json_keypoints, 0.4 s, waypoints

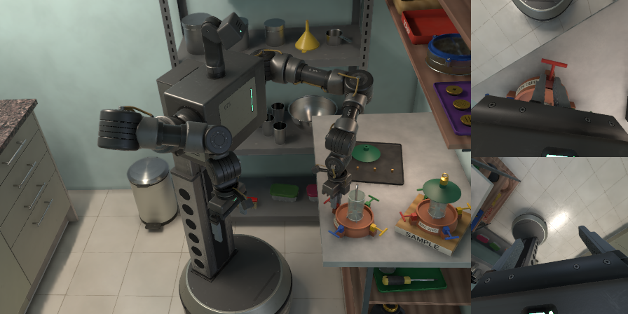R 376 -402 317, 0 0 -100, 0 -100 0, 110. L 482 72 47, -1 0 -100, 19 98 0, 15. Base. Camera 1011 -1126 1321, -49 61 -62, 81 57 -9
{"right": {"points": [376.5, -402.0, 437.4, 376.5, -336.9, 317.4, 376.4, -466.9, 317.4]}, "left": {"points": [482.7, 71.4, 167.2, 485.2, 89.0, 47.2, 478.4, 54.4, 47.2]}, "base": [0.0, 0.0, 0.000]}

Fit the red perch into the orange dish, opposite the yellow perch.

{"right": {"points": [376.1, -401.6, 437.9, 376.2, -336.6, 317.9, 376.1, -466.6, 317.8]}, "left": {"points": [482.6, 71.3, 168.0, 486.6, 95.2, 48.1, 477.3, 47.8, 48.0]}, "base": [0.1, 0.0, 0.000]}
